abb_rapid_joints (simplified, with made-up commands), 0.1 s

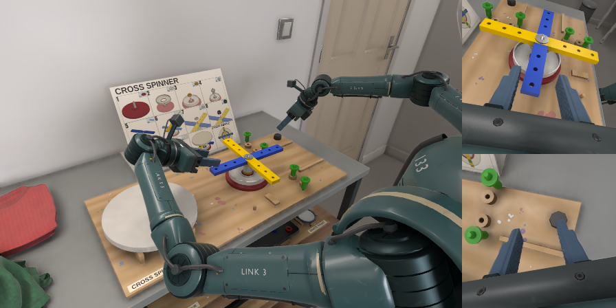R joints 97 38 -106 70 -83 48 6, 672 -222 96, 48 24 -84, 43 -90 -2, 45. L joints 55 33 -30 65 -72 89 -69, 570 174 142, 2 -90 -44, -100 -2 1, 47. Torso joints 336. Base. Camera 2 531 588, 67 -51 -54, -59 -81 3
T_ROB_R: MoveAbsJ [97.0,37.9,-106.4,69.7,-83.1,47.8,6.3], v10, fine, tool0;
T_ROB_R: g_MoveTo 44.7;
T_ROB_L: MoveAbsJ [55.5,33.2,-29.8,64.9,-72.4,89.4,-69.1], v10, fine, tool0;
T_ROB_L: g_MoveTo 46.8;
Set_torso [336.0];
Set_base [0.0,0.0,0.0];

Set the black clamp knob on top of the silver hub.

T_ROB_R: MoveAbsJ [95.0,36.5,-106.3,64.2,-82.0,48.8,3.9], v300, fine, tool0;
T_ROB_L: MoveAbsJ [56.4,32.4,-30.3,63.5,-72.4,90.5,-69.9], v60, fine, tool0;
Set_base [0.1,0.2,0.0];
